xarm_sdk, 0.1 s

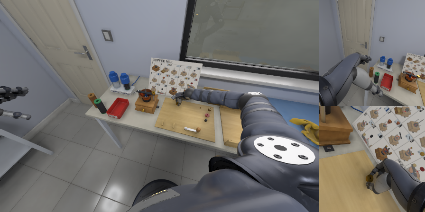R 605 -413 23, 0 0 -100, 99 -16 0, 10, tips 15 29 124, 16 64 125, 7 44 67, -9 40 60, -21 40 54. L 542 296 401, 28 -70 -65, -95 -12 -28, 96, tips 15 12 123, 21 -106 124, 4 -106 125, -13 -107 122, -28 -104 102. Base. Head -24 49. Camera 121 -32 672, 60 -27 -75, -41 -91 0
right.set_servo_cartesian([605.0, -412.6, 22.9, 180.0, 0.0, 80.9])
right.set_gripper_position(88)
right.move_thumb(15.1, 29.1, 123.9)
right.move_index(15.6, 64.0, 125.3)
right.move_middle(6.8, 44.3, 67.1)
right.move_ring(-9.4, 40.1, 59.6)
right.move_little(-21.1, 40.0, 53.8)
left.set_servo_cartesian([541.6, 295.8, 401.2, -156.6, -44.6, -99.6])
left.set_gripper_position(850)
left.move_thumb(15.0, 12.0, 123.1)
left.move_index(21.1, -105.6, 124.2)
left.move_middle(4.0, -106.2, 125.3)
left.move_ring(-12.6, -106.9, 121.5)
left.move_little(-28.1, -104.4, 102.2)
base.move(0.0, 0.0, 0.0)
head.move(-23.9, 48.9)

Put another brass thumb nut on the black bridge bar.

right.set_servo_cartesian([605.5, -411.7, 33.7, 180.0, 0.0, 80.9])
right.set_gripper_position(0)
right.move_thumb(16.7, 40.5, 120.9)
right.move_index(17.1, 53.6, 122.3)
right.move_middle(6.8, 44.3, 64.9)
right.move_ring(-10.4, 40.1, 57.6)
right.move_little(-20.8, 39.9, 53.4)
base.move(0.1, 0.0, 0.0)
